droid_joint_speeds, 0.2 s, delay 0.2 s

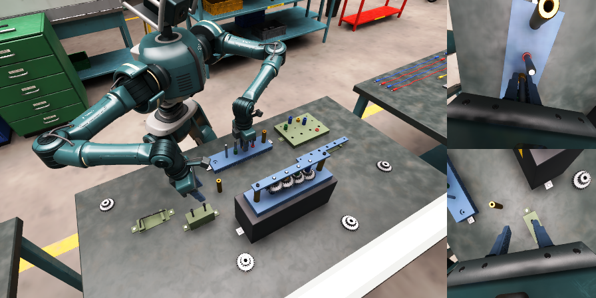R joints 119 90 -120 121 -86 70 -15, 389 -353 129, 24 23 -94, 71 -71 0, 46. L joints 89 8 -104 99 -94 78 -30, 375 -36 42, 1 2 -100, 86 -52 0, 15. Torso joints 415. Base. Camera 722 -667 779, -41 56 -72, 84 54 -6

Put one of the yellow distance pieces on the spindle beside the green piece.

[0.00, 0.00, 0.00, 0.01, 0.00, 0.00, 0.00, 0.58, 0.00, 0.00, 0.00, 0.01, 0.00, 0.00, 0.01, 0.78, 0.000, 0.000, 0.000, 0.00]
